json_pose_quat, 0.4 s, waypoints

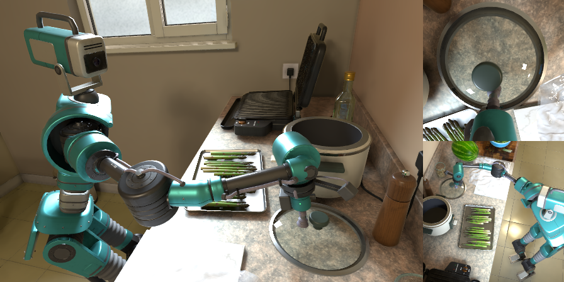R 481 -527 74, 15 -11 -98, -61 -80 0, 0. Camera 175 -872 519, 27 85 -46, 94 -34 -8
{"arm": {"position": [0.481, -0.527, 0.074], "rotation": [0.030, 0.943, -0.319, 0.089], "gripper": 0.000}}

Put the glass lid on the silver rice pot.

{"arm": {"position": [0.479, -0.529, 0.197], "rotation": [0.031, 0.958, -0.256, 0.125]}}
